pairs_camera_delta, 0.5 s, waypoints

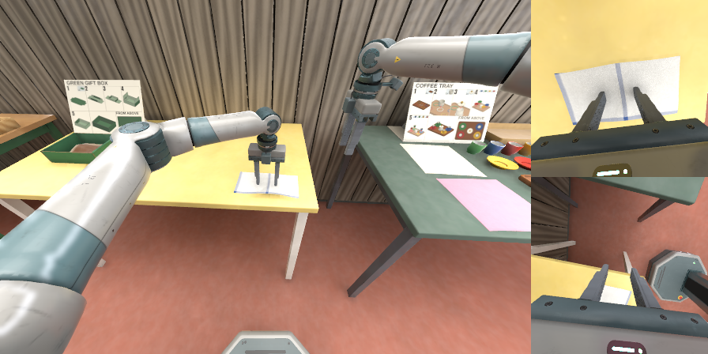R 278 -105 611, 0 75 66, 0 66 -75, 49. L 6 18 724, 0 75 67, 99 7 -8, 61. Base. Head 0 41. Camera 508, 0 -75 -66

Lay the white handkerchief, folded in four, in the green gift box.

R: position x=+0 y=+0 z=+0 rotation rx=+0.9 ry=+0.1 rz=-0.1 | L: position x=+0 y=+3 z=+2 rotation rx=-0.4 ry=+0.2 rz=+0.6 grip=-14 | base forward=+0 left=-1 turn_left=+0.0 | head pan=-0.2 tilt=+0.0
